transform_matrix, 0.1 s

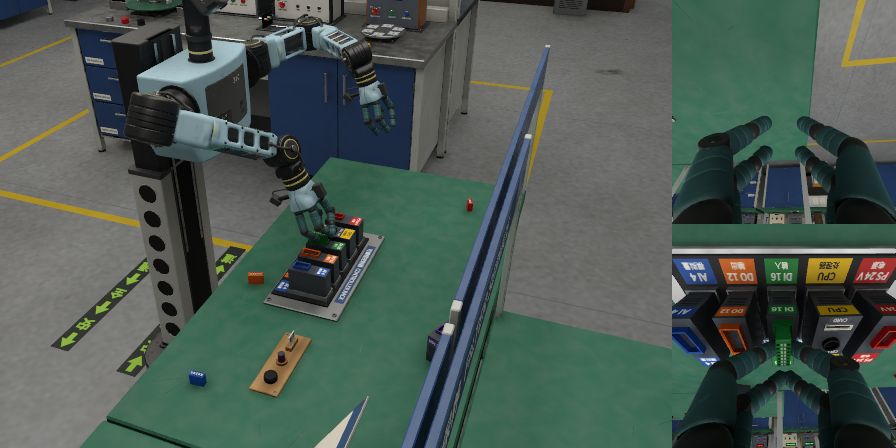R 470 -217 110, 44 3 -90, -1 100 2, 6, tips 18 -12 129, 19 11 130, -19 6 129, -19 -3 129. L 452 298 161, 41 -4 -91, 10 99 0, 25, tips 19 21 131, 19 -20 131, -19 -21 131, -19 20 131. Base. Camera 952 -1376 939, -31 78 -54, 93 36 -1
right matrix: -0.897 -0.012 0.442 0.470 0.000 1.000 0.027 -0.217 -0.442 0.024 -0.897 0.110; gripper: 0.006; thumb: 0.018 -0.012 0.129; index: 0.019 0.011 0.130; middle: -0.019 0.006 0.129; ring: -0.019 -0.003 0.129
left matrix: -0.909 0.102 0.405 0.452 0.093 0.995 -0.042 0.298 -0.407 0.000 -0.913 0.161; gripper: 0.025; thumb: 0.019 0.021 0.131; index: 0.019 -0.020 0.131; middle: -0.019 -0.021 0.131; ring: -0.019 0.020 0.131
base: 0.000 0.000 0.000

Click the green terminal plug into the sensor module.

right matrix: -0.898 -0.011 0.439 0.471 0.001 1.000 0.026 -0.218 -0.440 0.024 -0.898 0.097; gripper: 0.000; thumb: 0.018 0.019 0.108; index: 0.019 -0.033 0.091; middle: -0.019 -0.035 0.090; ring: -0.019 0.037 0.089
left matrix: -0.909 0.102 0.405 0.453 0.094 0.995 -0.041 0.298 -0.407 0.001 -0.914 0.160; gripper: 0.026; index: 0.019 -0.021 0.131; ring: -0.019 0.021 0.131
